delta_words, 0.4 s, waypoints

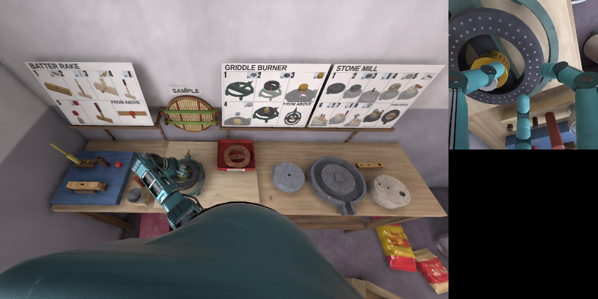R -243 776 338, 0 100 0, -81 0 -58, 52, tips 0 -37 153, 29 17 153, -29 17 152. Base. Camera 1715, 0 84 55, 100 0 0

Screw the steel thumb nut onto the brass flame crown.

R left 20 up 1 away 31 tipaway 0 close 3t500505499i500500500m500500500 B500500500
